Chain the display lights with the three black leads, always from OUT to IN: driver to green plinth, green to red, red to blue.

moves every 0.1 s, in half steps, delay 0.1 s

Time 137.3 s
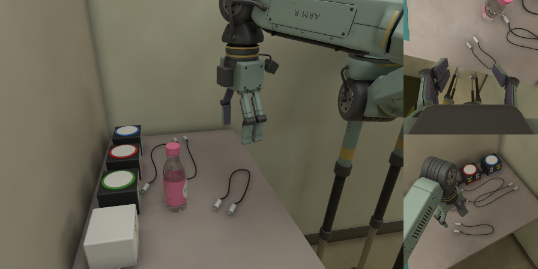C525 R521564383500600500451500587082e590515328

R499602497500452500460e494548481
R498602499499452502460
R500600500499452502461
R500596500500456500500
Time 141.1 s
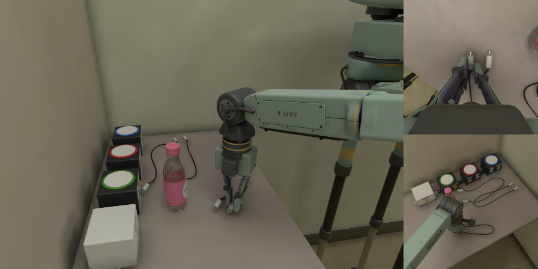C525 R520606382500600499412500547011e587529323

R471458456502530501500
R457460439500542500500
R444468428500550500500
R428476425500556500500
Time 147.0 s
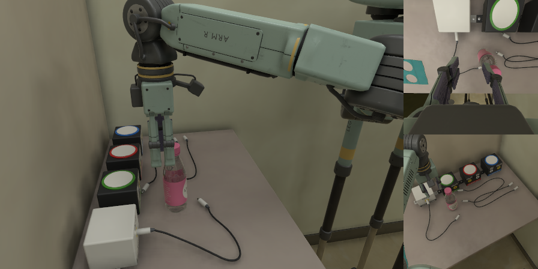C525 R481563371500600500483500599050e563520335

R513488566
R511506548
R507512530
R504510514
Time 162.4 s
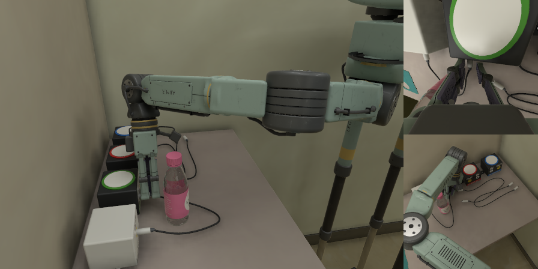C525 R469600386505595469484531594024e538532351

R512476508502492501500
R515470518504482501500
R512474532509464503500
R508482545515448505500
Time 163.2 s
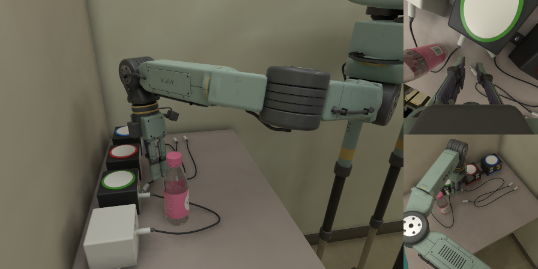C525 R471594399510599488434516573024e537532352

R466528524509434516500
R470528513506450513500
R481522506505470510500
R491516501502486505500
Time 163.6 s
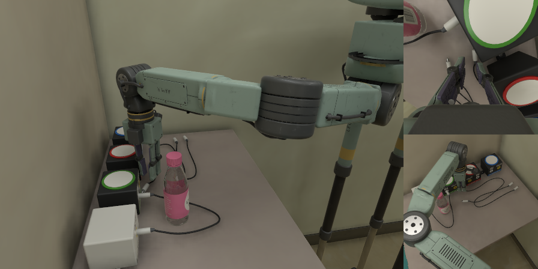C525 R464600406502600499404502529024e536536352

R496508499
R498502499499498502500
hold
R501500498500500500500
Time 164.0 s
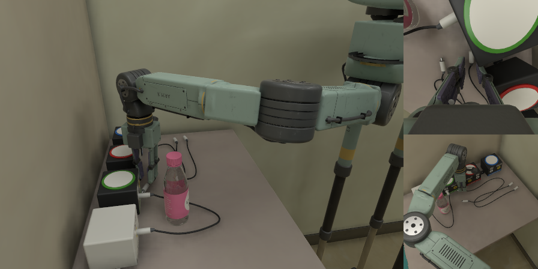C525 R463602406500600500403500525024e536537352

R500500500
hold
hold
hold
R500508500
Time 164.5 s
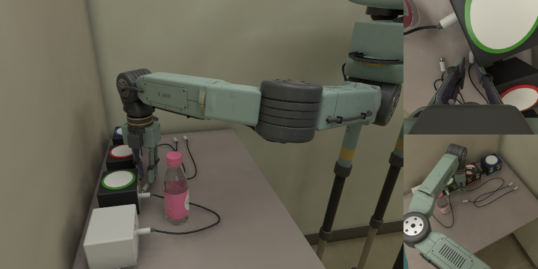C525 R463602406500600500403500525024e536537352

R500518500
R500528500500498500500
R502532501
R501526503
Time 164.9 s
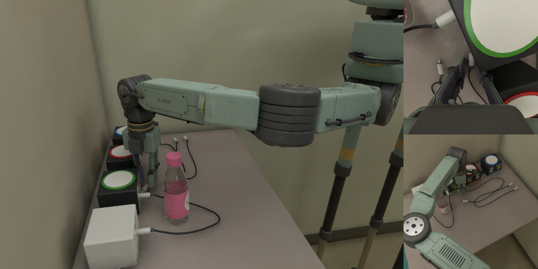C525 R463607406500600500403500524024e535539352

R499516502
R500506500
hold
hold
R500500500
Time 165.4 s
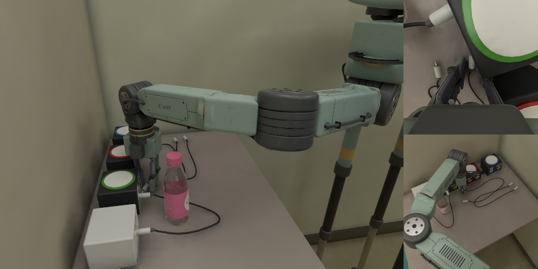C525 R463609406500600500403500524024e535540352

hold
hold
R500500500500500500476
hold
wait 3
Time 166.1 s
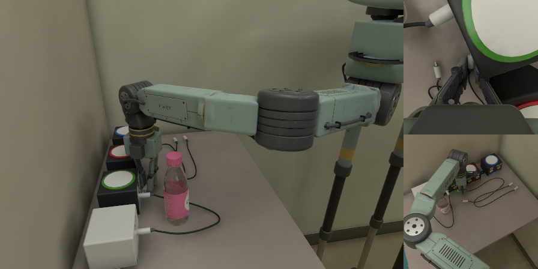C525 R463609406500600500403500524012e535540352

hold
hold
hold
R500492500
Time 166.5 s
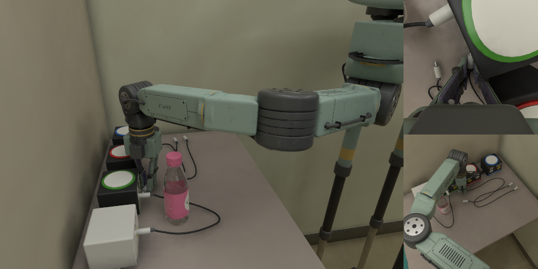C525 R463609406500600500403500524011e535540352

R500484500500502500500
R503476499500508500500
R509470499500518500500
R515468499500536500500
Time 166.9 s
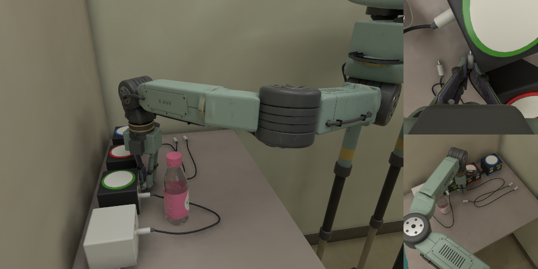C525 R464604406500600500405500531011e536538351

R520472496500550500500
R527478494500562500500
R530484491500572500500
R530488487499574497500
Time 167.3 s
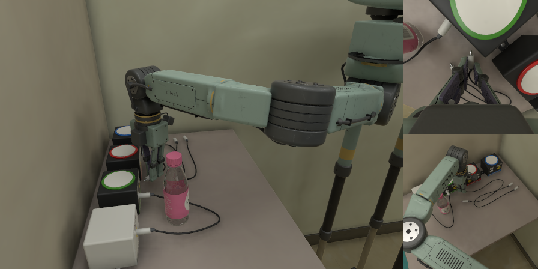C525 R469599404499600500429499570011e540536347

R525490481499574497500
R519496481500568500500
R512502479500560500500
R501508484500542500500
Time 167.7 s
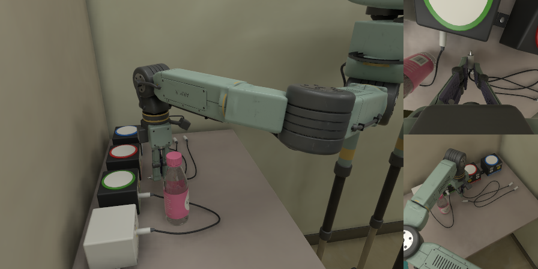C525 R474598401499600500467500594011e543537344

R494512487500526500500
R490512492500514500500
R491510497
hold
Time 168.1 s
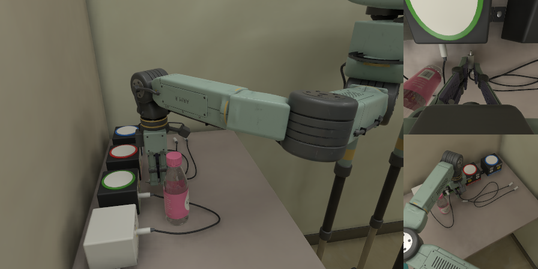C525 R472601398499600500485500599011e544539343

hold
hold
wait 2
R492500497500498500500
R486500497
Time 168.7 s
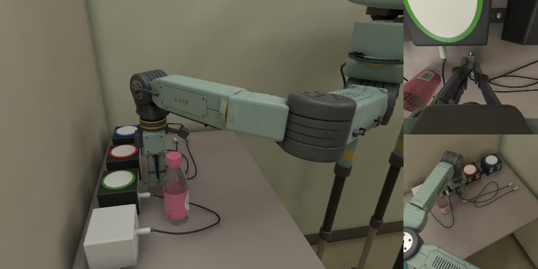C525 R472601398499600500484500599011e544539343

R484502497
R488502498
R488500498
R490498499
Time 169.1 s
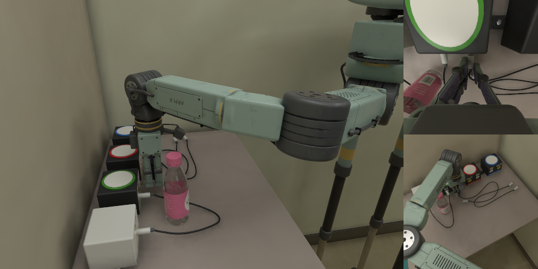C525 R469601398499600500483500599011e542540345

R490500499
R486500497
R486500497499500502500
R486500497
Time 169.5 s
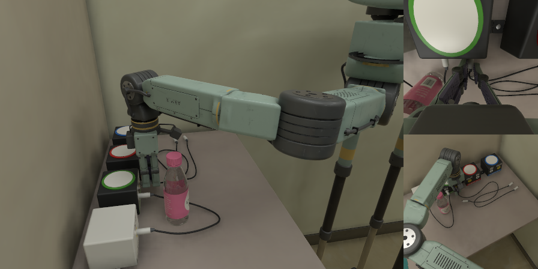C525 R467601397500600500484500599011e541540345

R486500497499500504500
R484500499
hold
hold
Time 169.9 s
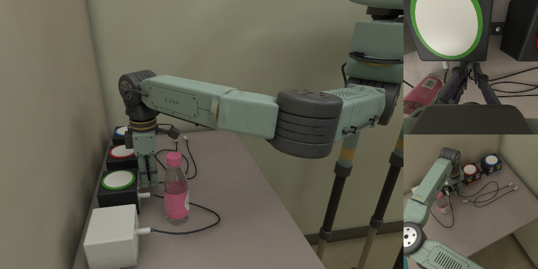C525 R466601397500600499483501599011e540540346

R494500500501500504500
R502500501501500503500
hold
R501500503
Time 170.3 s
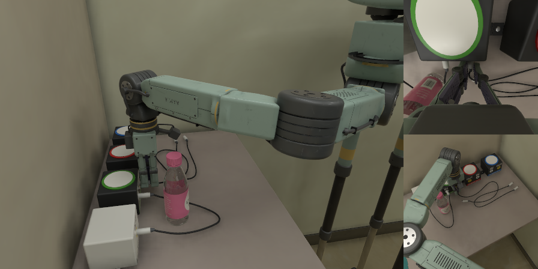C525 R466601397499600500483500599011e541540346

hold
hold
R501500503500500500513
hold
R500500500
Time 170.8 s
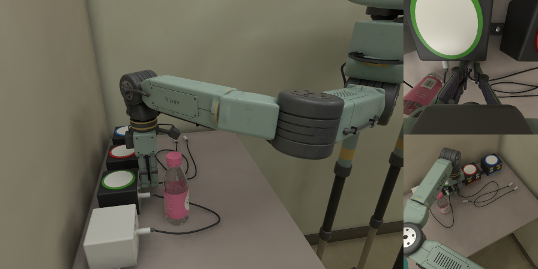C525 R467601398499600500483500598015e541540346

hold
hold
hold
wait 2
R502496501
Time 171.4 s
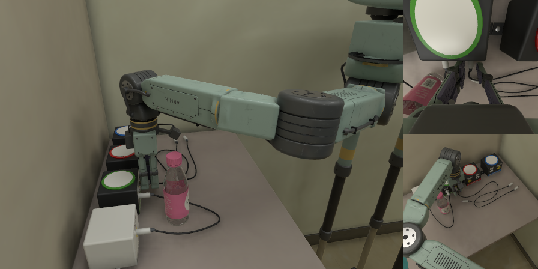C525 R466601397499600500483500599024e541540346

R504490501
R509482503500496500500
R518474504501490498500
R527472509501476498500
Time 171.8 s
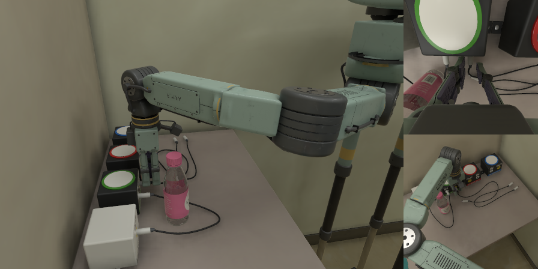C525 R469597398500600500479500598024e542537345

R533478513500458500500
R538490517500440500500
R542502519500424500500
R540512520501418498500
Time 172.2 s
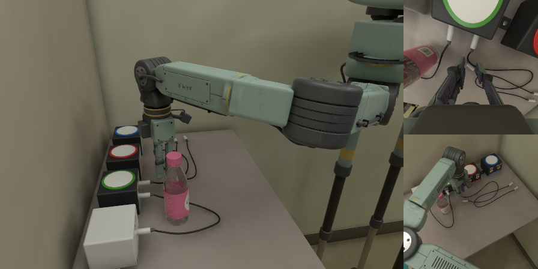C525 R477595401499600499440500580024e546533343

R540520520501416498500
R534524518500424500500
R525524513502442501500
R516522508503460499500
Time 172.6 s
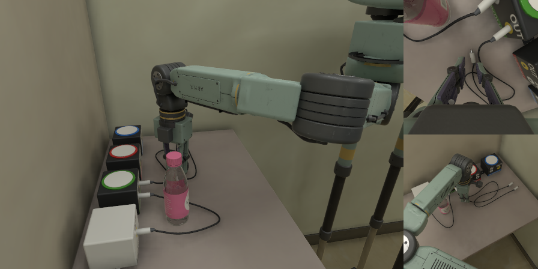C525 R484599405500600500407500537024e548532341

R507516504501478498500
R504510501
R502504501500498500500
hold
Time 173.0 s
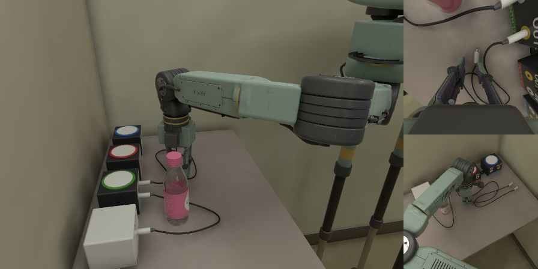C525 R485602406500600500404500527024e548532341

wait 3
R500508500
R500516500
R500518500
R498514499
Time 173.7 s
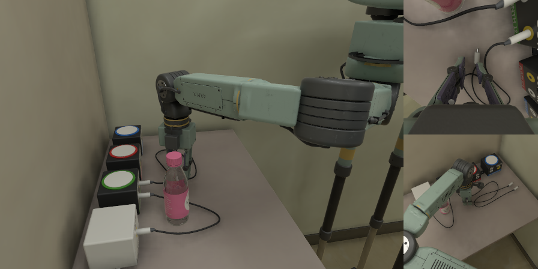C525 R486604406500600500404500527024e548534341

R491510501
R486504504
R488504504
R490508503
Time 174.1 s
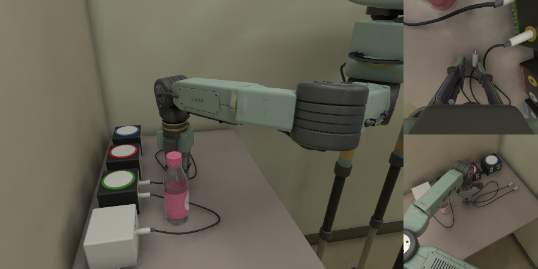C525 R483606406500600500404500527024e546535342

R496512501
R500514500
R502512501
R500508500
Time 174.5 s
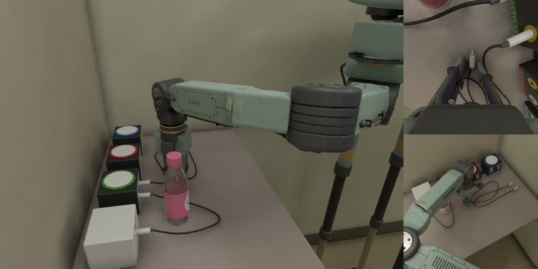C525 R483608407500600500404500527024e545536342

hold
R500502500
hold
hold
hold
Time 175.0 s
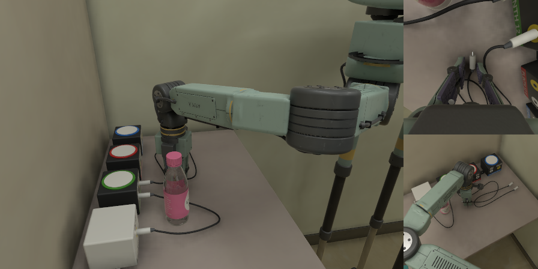C525 R483609407500600500404500527024e545536342

R500500500500500500476
hold
hold
hold
hold
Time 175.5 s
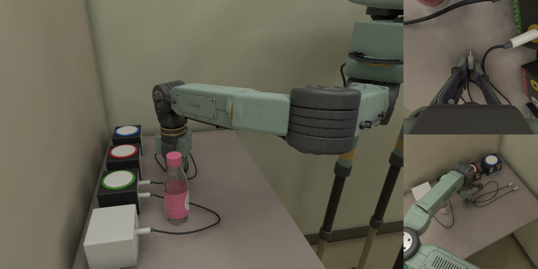C525 R483609407500600500404500527012e545536342

hold
hold
hold
R500492500
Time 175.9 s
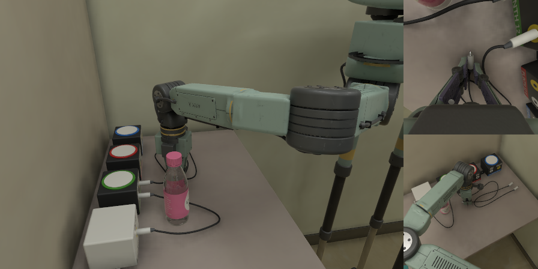C525 R483609407500600500404500527011e545536342

R500484500500502500500
R496470505500508500500
R494460513500518500500
R487454527500534500500
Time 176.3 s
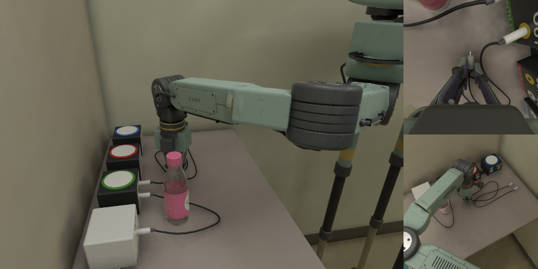C525 R482603408500600500406500534011e545534343

R480452540500548500500
R474460552500562500500
R471470562500570500500
R467486565499572502500
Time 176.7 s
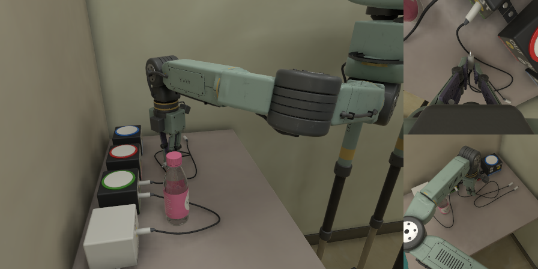C525 R477595419501600500429500571011e537532351

R467498567499574502500
R467512559500566500500
R469522548500556500500
R472526533499540502500
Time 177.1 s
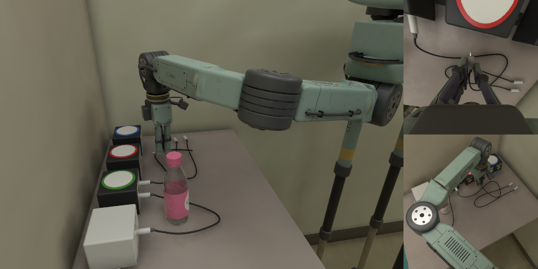C525 R470596432501600500472501596011e528536363

R476526519501526503500
R483518507501514503500
R489510501
R494504500500500500500
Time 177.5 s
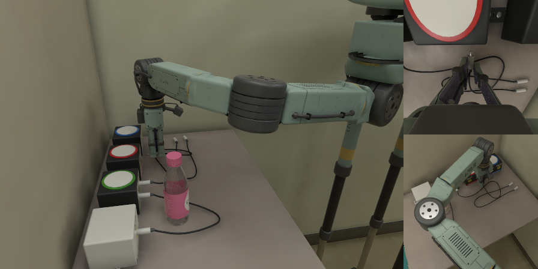C525 R466601434499600500485500599011e526539366

hold
hold
R502500501
hold
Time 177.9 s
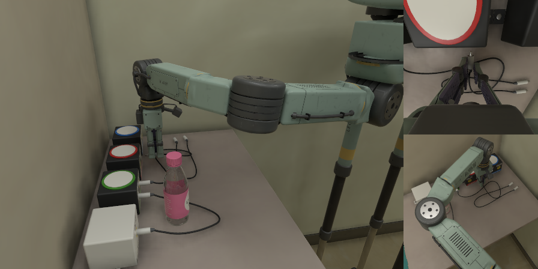C525 R465601434500600500485500599011e525539366

hold
hold
R494500498500498500500
R489500496
R486502497
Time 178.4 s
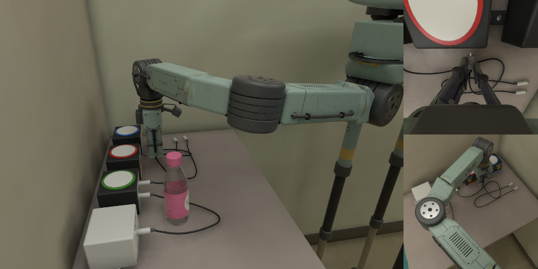C525 R464601434500600500484500599011e525539367

R488500498
R490500499
R488500498
R488500498
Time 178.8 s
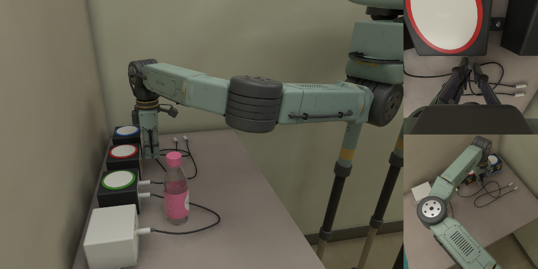C525 R462601433500600500484500599011e524539368

R488500498
R488500498
R486500497501500504500
R486500497
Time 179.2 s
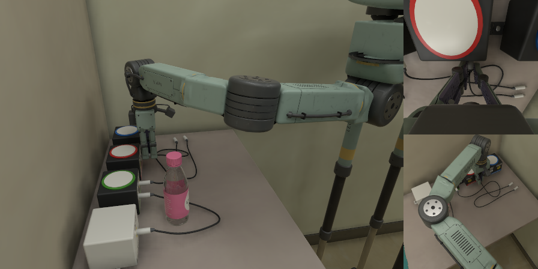C525 R460601433500600500484500599011e524540369

R485500499
R485500499499500504500
hold
hold
